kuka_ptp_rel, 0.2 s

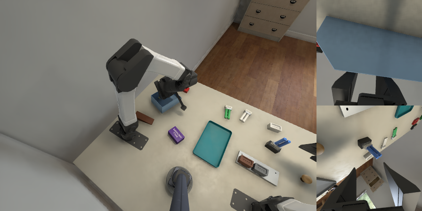R joints -41 -11 123 53 42 -27, 310 -368 119, 61 45 -65, -7 85 52, 75. L joints 26 7 121 57 135 96, 340 261 39, 26 66 -70, -93 37 1, 44. Camera -98 37 635, 49 29 -82, 51 -86 0

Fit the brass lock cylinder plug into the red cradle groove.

L: PTP_REL {A1 -0.18, A2 0.03, A3 0.47, A4 -0.98, A5 0.00, A6 -0.96}
